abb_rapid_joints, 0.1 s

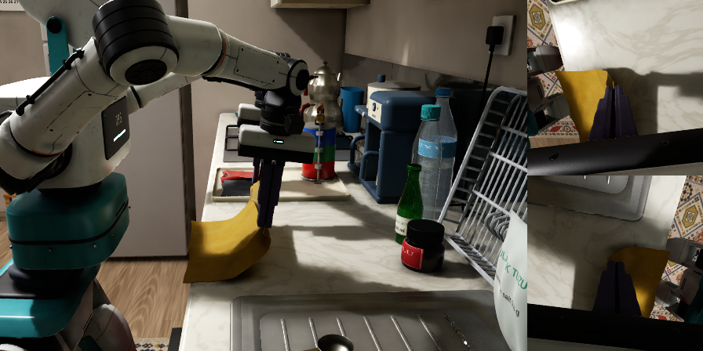R joints 131 28 -126 95 -49 81 138, 435 -159 116, -13 0 -99, -99 -3 13, 2. L joints 113 24 -100 90 118 -93 -26, 433 89 116, -14 0 -99, 99 0 -14, 3. Torso joints 333. Base. Camera 389 -973 446, 5 96 -29, 100 -5 0
T_ROB_R: MoveAbsJ [131.0,28.4,-126.0,94.6,-48.9,81.4,137.5], vmax, fine, tool0;
T_ROB_R: g_MoveTo 2.0;
T_ROB_L: MoveAbsJ [112.8,24.0,-100.1,89.9,117.7,-93.1,-25.8], vmax, fine, tool0;
T_ROB_L: g_MoveTo 2.6;
Set_torso [332.5];
Set_base [0.0,0.0,0.0];

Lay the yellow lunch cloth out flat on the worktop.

T_ROB_R: MoveAbsJ [128.6,27.2,-126.3,91.4,-49.6,81.0,135.9], vmax, fine, tool0;
T_ROB_R: g_MoveTo 1.7;
T_ROB_L: MoveAbsJ [111.1,22.9,-100.5,86.4,116.3,-93.1,-28.1], vmax, fine, tool0;
T_ROB_L: g_MoveTo 3.1;
Set_base [0.0,-0.1,0.0];
